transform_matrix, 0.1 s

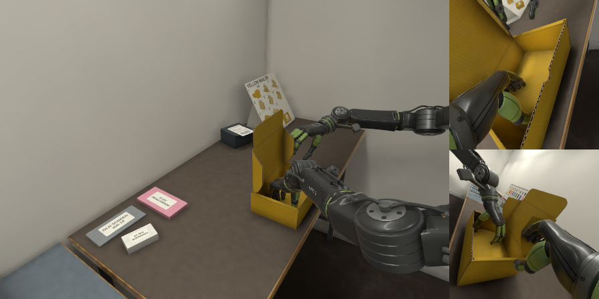R 569 -231 921, 31 51 -80, 52 61 60, 55, tips 15 12 124, 21 83 126, 3 80 125, -13 82 122, -27 84 109. L 565 -61 817, 1 -1 -100, -63 78 -1, 69, tips 15 -6 124, 21 -89 125, 4 -91 126, -12 -90 121, -28 -91 109. Base. Camera 422 644 1396, 41 -79 -46, -90 -44 -4
right matrix: -0.797 0.517 0.312 0.569 0.599 0.615 0.513 -0.231 0.074 0.596 -0.800 0.921; gripper: 0.055; thumb: 0.015 0.012 0.124; index: 0.021 0.083 0.126; middle: 0.003 0.080 0.125; ring: -0.013 0.082 0.122; little: -0.027 0.084 0.109
left matrix: -0.778 -0.629 0.010 0.565 -0.629 0.778 -0.008 -0.061 -0.002 -0.013 -1.000 0.817; gripper: 0.069; thumb: 0.015 -0.006 0.124; index: 0.021 -0.089 0.125; middle: 0.004 -0.091 0.126; ring: -0.012 -0.090 0.121; little: -0.028 -0.091 0.109
base: 0.000 0.000 0.000

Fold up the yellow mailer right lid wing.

right matrix: -0.795 0.521 0.311 0.553 0.602 0.612 0.513 -0.255 0.077 0.595 -0.800 0.923; gripper: 0.056; thumb: 0.015 0.011 0.124; index: 0.021 0.081 0.125; middle: 0.004 0.082 0.125
left matrix: -0.779 -0.626 -0.003 0.563 -0.626 0.779 0.003 -0.060 0.000 0.004 -1.000 0.809; gripper: 0.071; thumb: 0.015 -0.006 0.125; middle: 0.003 -0.098 0.126
